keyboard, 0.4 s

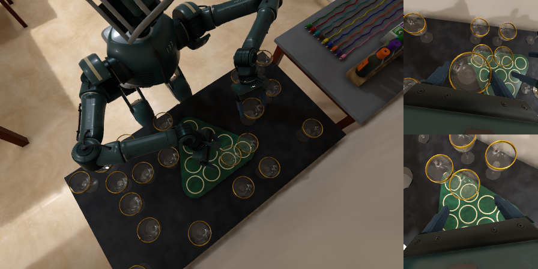R 59 885 231, 53 84 -8, -15 0 -99, 104. L 205 807 390, 26 82 -51, -89 0 -45, 87. Base. Camera 1044, 1 94 33, 100 -1 0

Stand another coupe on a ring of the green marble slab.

R> a86 r2 i1 e6 j3 L> a62 r16 s49 x5
